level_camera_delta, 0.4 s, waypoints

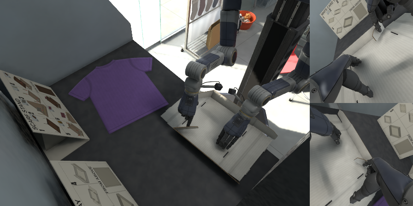R 130 919 583, 8 97 24, -32 25 -91, 72, tips 15 -12 123, 15 105 124, 6 44 75, -10 40 66, -21 39 59. L 287 962 491, -2 100 -1, 74 2 67, 94, tips 18 7 125, 21 -103 125, 3 -101 125, -13 -105 121, -28 -104 103. Base. Camera 1738, -3 82 58, 100 4 0

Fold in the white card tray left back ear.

R478485541500500500501t500500500i500501500m500500500l500500500 L504514503502501498502t497502499i500500500m501497501r500499500l500500500
